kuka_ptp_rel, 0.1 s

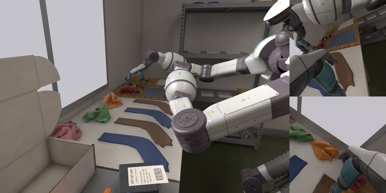R joints 88 47 -41 87 50 -75 25, 894 -372 925, 1 1 -100, 100 0 1, 119, tips 21 -14 152, 30 130 154, 6 130 155. L joints 94 17 -69 111 53 -76 25, 612 -210 885, 0 0 -100, -51 86 0, 119, tips 21 14 152, 30 -130 154, 6 -130 154. Torso joints 375. Base. Camera 538 893 1273, 21 -93 -31, -97 -23 1

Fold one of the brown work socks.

R: PTP_REL {A1 -0.10, A2 -0.04, A3 -0.02, A4 -0.02, A5 -0.08, A6 0.10, A7 0.03}
R: SET_thumb({thumb_x 0.0, thumb_y 0.9, thumb_z 0.0})
R: SET_index({index_x 0.0, index_y -0.9, index_z 0.0})
L: PTP_REL {A1 -0.07, A2 0.01, A3 -0.04, A4 -0.02, A5 -0.07, A6 0.06, A7 -0.02}
L: SET_thumb({thumb_x 0.0, thumb_y -1.0, thumb_z 0.0})
L: SET_index({index_x 0.0, index_y 1.0, index_z 0.0})
L: SET_middle({middle_x 0.0, middle_y 1.0, middle_z 0.0})
